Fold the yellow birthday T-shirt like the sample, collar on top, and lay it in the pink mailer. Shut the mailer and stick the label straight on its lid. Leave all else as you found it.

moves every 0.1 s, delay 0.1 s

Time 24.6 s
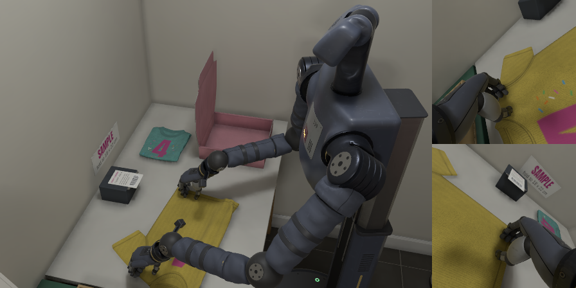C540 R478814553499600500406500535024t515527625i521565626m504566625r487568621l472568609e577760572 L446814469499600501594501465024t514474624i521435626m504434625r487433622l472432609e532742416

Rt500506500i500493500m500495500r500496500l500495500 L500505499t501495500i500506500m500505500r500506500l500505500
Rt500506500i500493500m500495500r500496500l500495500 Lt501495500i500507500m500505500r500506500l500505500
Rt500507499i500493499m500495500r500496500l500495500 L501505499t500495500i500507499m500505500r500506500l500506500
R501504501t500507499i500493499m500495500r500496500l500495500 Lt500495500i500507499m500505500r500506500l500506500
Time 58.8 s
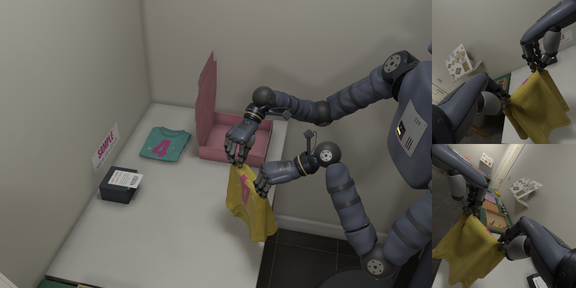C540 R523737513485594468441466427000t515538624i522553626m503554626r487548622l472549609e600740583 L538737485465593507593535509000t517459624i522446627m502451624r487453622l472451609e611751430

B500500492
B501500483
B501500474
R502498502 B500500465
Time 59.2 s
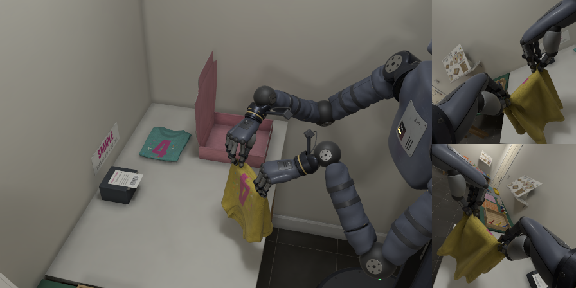C540 R522738518485594468439466429000t515538624i522553626m503554626r487548622l472549609e604740586 L536738489466594508594534506000t517459624i522446627m502451624r487453622l472451609e608751433

R501499502 L501499502 B499500457
B500500449
R500500501 B500500443
B500500437
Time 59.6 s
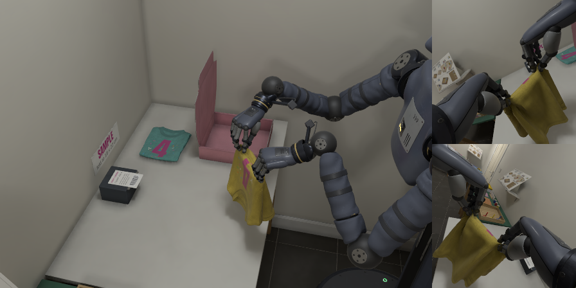C540 R527737538481594471430466438000t515538624i522553626m503554626r487548622l472549609e618740594 L537737508467593513594534493000t517459624i522446627m502451624r487453622l472451609e599751443

B500500432
R502499501 L501499500500501500500 B500500427
B500500423
L501500500 B500500421
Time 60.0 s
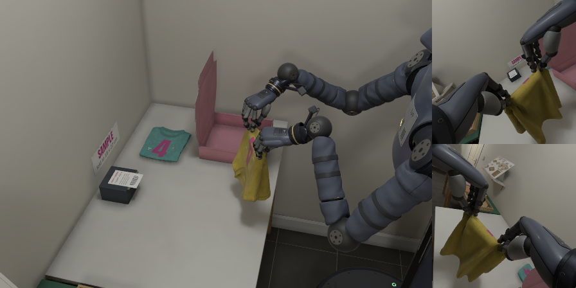C540 R539737567475594475418466454000t515538624i522553626m503555626r487548622l472549609e641740603 L542737536470594520590534472000t517459624i522446627m502451624r487453622l472451609e588751459

B500500420
B500500419
Lm503509495 B500500419
B500500420
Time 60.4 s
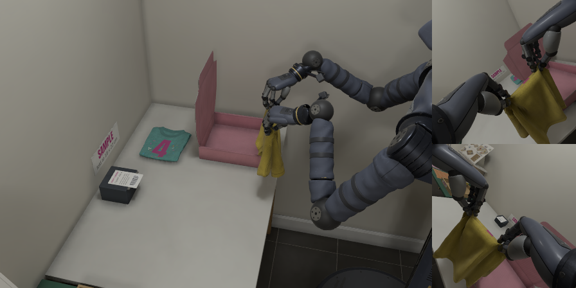C540 R560737596470594482409466475000t514539624i522552626m503555626r487548622l472549609e667740606 L555738565476594526580534451000t517459624i522446627m502451624r487453622l472451609e581751480

B500500423
B500500426
B500500431
B500500436
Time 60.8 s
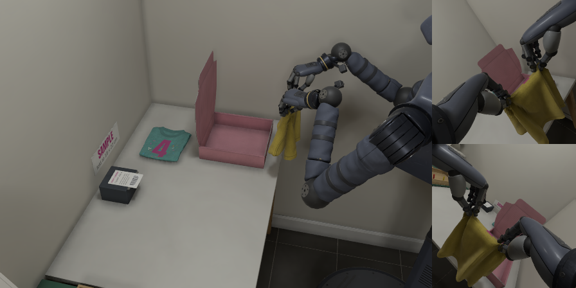C540 R585737619466594490406466497000t514539624i522552626m503555626r487548622l472549609e692740604 L574738589483594531567534434000t519459624i523446627m506450625r487453622l472451609e579751499

B500500442
L499499499 B500500448
B500500456
R499500499 B500500464
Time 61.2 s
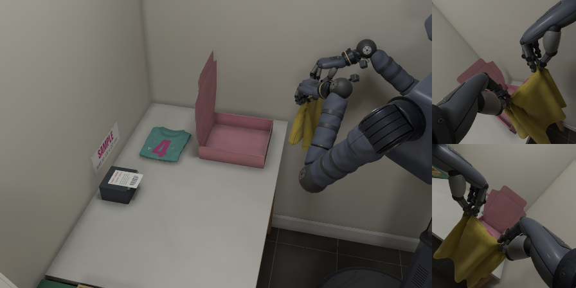C540 R607737631465594496407466513000t514539624i522552626m503555626r487548622l472549609e709740599 L591737604488594533555534424000t519459624i523446627m506450625r487453622l472451609e581751514

B500500473
L499500499 B500500482
R499499500 B500500490
R498499500 L498500499500499500500 B503500500
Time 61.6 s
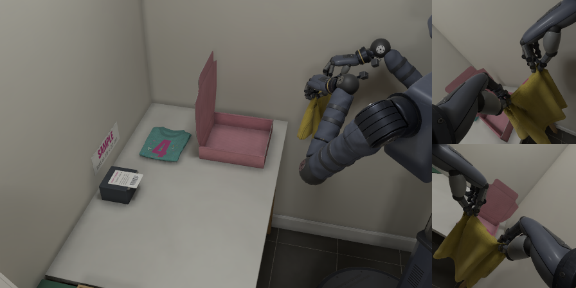C540 R617737635465594498408466520000t513539624i522552626m503555626r487548622l472549609e714740596 L599737610491594534549534420000t519459624i523446627m506450625r487453622l472451609e582751519

B513500513
B527501527
R497502503 B540501540
R495504504 L495503504 B550502549
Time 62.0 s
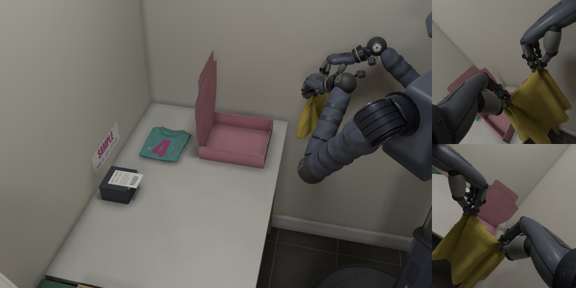C540 R607736638465593497407465515000t514539624i522552626m503555626r487548622l472549609e702740608 L590737611488593534554535423000t519459624i523446627m506450625r487453622l472451609e576751522

L496502502 B557503556
B560503559
R499499498 B559503556
B555503553
